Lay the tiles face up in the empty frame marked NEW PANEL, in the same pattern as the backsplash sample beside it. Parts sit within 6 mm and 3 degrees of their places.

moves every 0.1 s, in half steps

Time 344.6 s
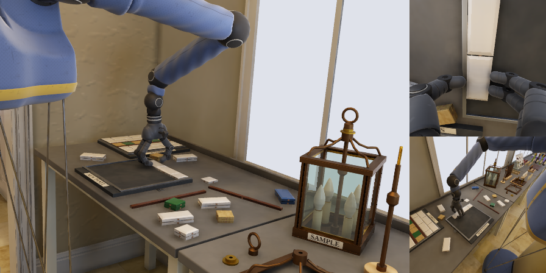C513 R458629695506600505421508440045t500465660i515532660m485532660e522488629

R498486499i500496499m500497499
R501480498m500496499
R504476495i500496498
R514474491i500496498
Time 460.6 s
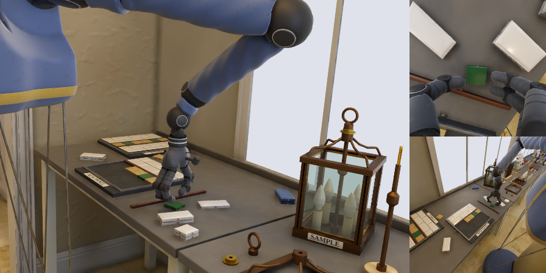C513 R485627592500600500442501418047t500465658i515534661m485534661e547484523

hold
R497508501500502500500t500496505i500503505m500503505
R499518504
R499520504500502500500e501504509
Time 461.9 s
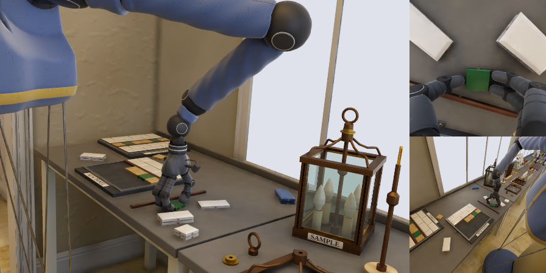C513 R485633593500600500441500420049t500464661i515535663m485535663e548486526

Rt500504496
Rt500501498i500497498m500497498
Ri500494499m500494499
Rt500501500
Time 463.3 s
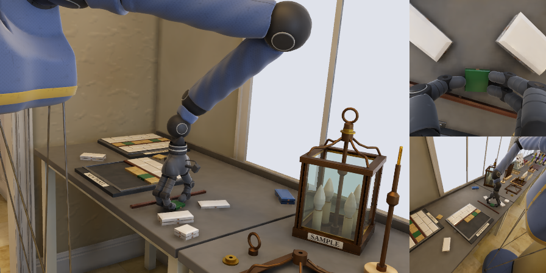C513 R485633593500600500441500420042t500465659i515529660m485529660e548487526

R498490499
R497484501t500506497i500495498m500495498
R494472504500502500500
R492462510501502498500t500507497i500494498m500494498
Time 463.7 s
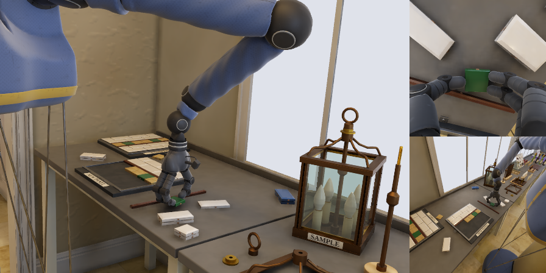C513 R485629594500600501440501420042t500465658i515530660m485530660e548485525

R483456521501504498500
R474458535501506498500
R464464554501508496500e508500572
R453472570503508497500e506502601
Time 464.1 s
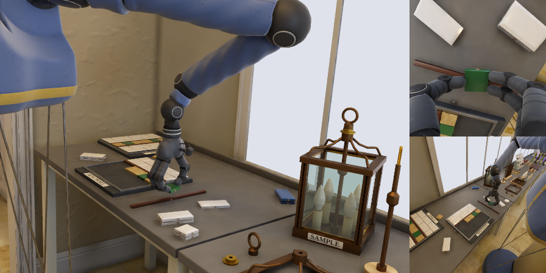C513 R479621603502600502436503423042t500465658i515529660m485530660e549484534

R447482580503506497500
R445488586501506496500
R442494587501506496500
R442496587503506497500e480516628
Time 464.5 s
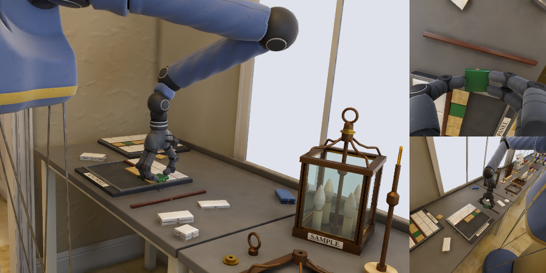C513 R467619622504600504433506426042t500465658i515530660m485530660e548488564

R442498587503508497500e475514623
R442498587503508497500e468514621
R440498586503506497500e464514615
R442496587503506497500e460512607
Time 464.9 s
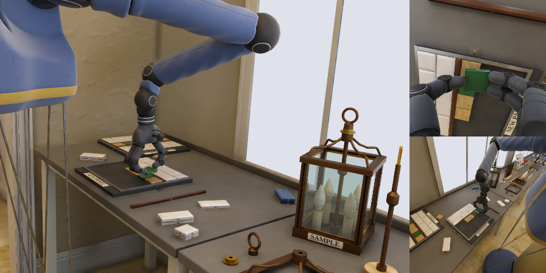C513 R455620641506600506429509430042t500465658i515530660m485530660e541490592

R442496587503506497500e455510603
R442498587503506497500e453510598
R442498587503508497500e448510594
R442498587503508497500e449508587
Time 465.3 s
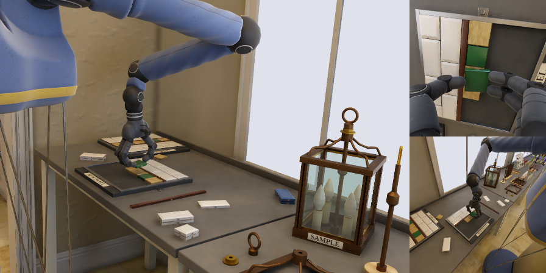C513 R443620661508599507425511435042t500465658i515530660m485530660e530493616

R443500585503506497500e442502587
R445506581503506497500e437478596
R453510572503506497500e440480582
R463514556503506497500e453500555
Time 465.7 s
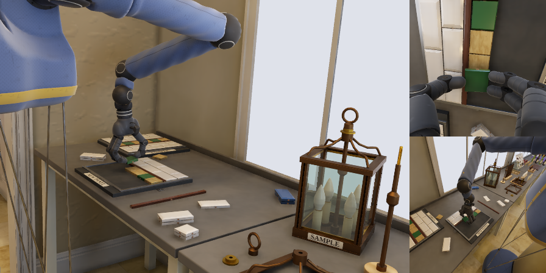C513 R432622678511599508422514438042t500465658i515529660m485530660e516490637

R474516535503504497500
R484514519503504499500
R492506510
hold
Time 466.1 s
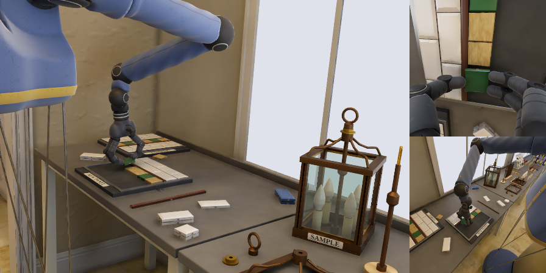C513 R430625682512599509421515441042t500465658i515530660m485530660e511492642

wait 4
R498498499
hold
hold
R496500499
R495502496
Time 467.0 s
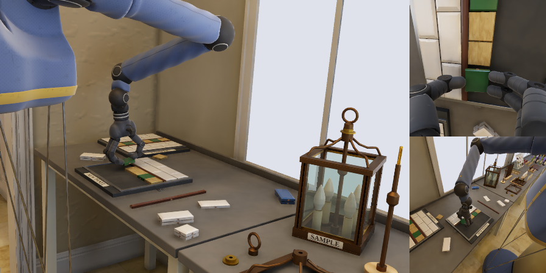C513 R430625682512599509421515440042t500465658i515529660m485530660e511493642

R495506496499500502500
R497510497
R499512497
R498512499
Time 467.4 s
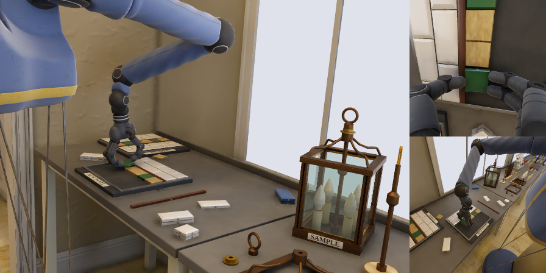C513 R429627682511599509421514440042t500465658i515530660m485530660e511495641

R496508499
R496504499
R499500497
hold
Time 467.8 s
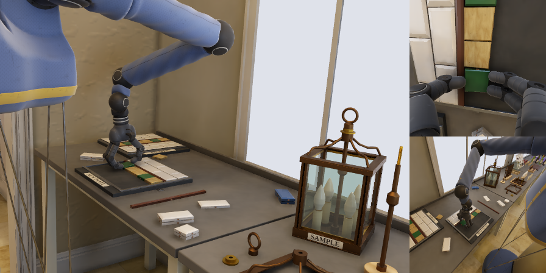C513 R429629681511599509421514440042t500465658i515530660m485530660e511496641

R499498497
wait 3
Rt500504499i500497499m500497499
Rt500501500i500499500m500499500
R500496500t500499502i500502500m500502500
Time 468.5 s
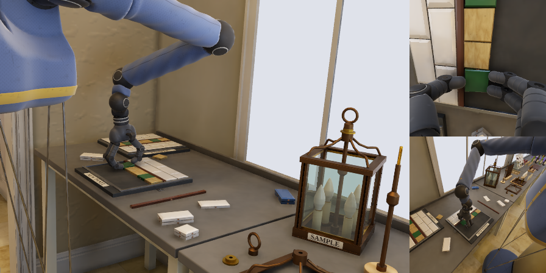C513 R430629681511599509421514440042t500465659i515529660m485530660e511496641

R503496503t500498503
R505498504t500499500i500503500m500503500
R505498504t500501498i500504500m500504500
Ri500503500m500503500
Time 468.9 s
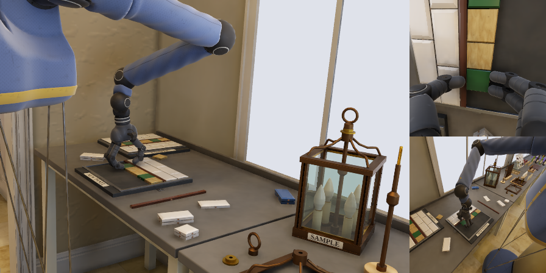C513 R431629682511599509421514440046t500464660i515533660m485533660e512495640

R499496502
R496492500
R496486499
R497480501499498502500
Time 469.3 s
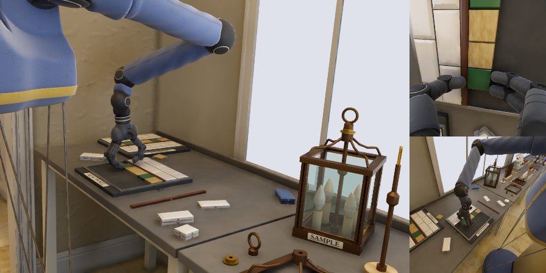C513 R431628682511599509421514440047t500465658i515534660m485534660e512495640

R500476506497496503500t500499500
R506476517496492505500
R515476532493490508500
R525476551490488509500e517472489
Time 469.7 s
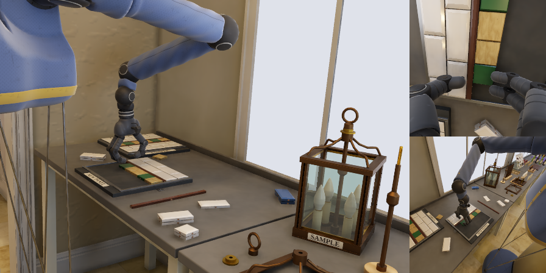C513 R433623686507600506424509436047t500464658i515534660m485534660e514491638

R533480569489486511500e510470497
R541486583489486511500
R546490591490486509500
R546492595492486510500
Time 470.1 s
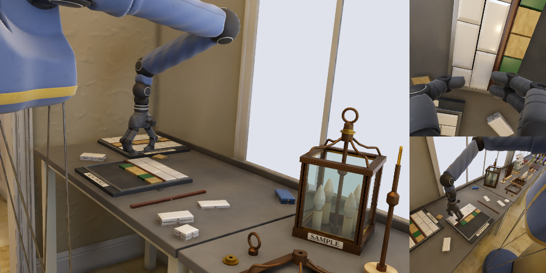C513 R442620703499600498431498428048t500464658i515534660m485534660e514486640

R548494598492488510500
R548498596491488507500e460490542
R545502593491486507500
R539504586491486507500
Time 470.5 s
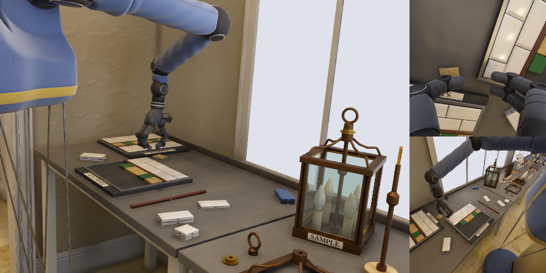C513 R453620724492599490439487422048t500464658i515534660m485534660e506484649

R534508571491488505500
R525510553492488503500
R515510532495492502500
R507508516497496501500
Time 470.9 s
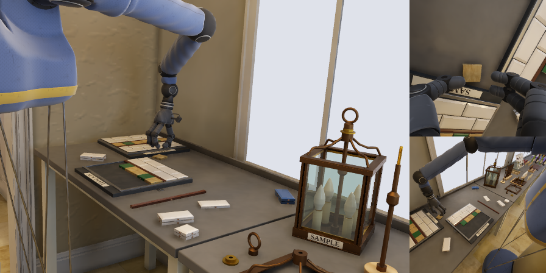C513 R459623736488598482447478418048t500464658i515534660m485534660e494486658

hold
R498498499
hold
hold
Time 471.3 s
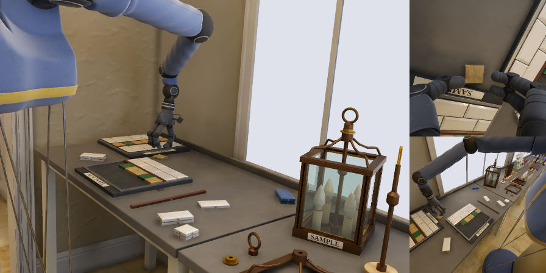C513 R460623737488598482448478418048t500464658i515534660m485534660e493487659

hold
hold
hold
R496500499504500495500t500497505i500503505m500503505
R496500499509500493500
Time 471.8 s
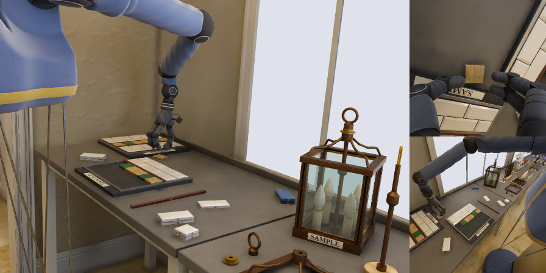C513 R459624737490598484447481417051t500463661i515536663m485536663e493486659

R496500499511502494500
R496500499511502494500i500501501m500501501
R497500497511502494500
R494502498511500494500
